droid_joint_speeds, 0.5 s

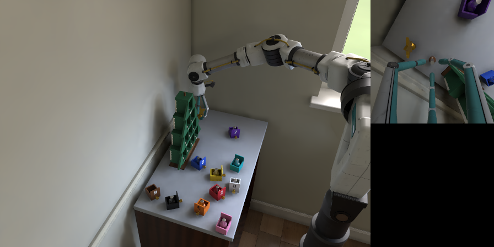R joints 79 43 -108 56 98 -65 -89, 655 -475 864, -1 0 -100, -19 98 1, 41, tips 0 -27 199, 23 14 200, -24 13 200. Torso joints 481. Base. Camera 210 758 1912, 29 -71 -64, -93 -37 -1

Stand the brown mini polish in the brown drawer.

[-0.01, -0.01, 0.00, -0.01, 0.00, 0.01, -0.01, 0.79, 0.000, 0.004, 0.000, -0.005, -0.004, 0.000, 0.005, -0.002, 0.000, 0.000, 0.000, 0.000, 0.000]
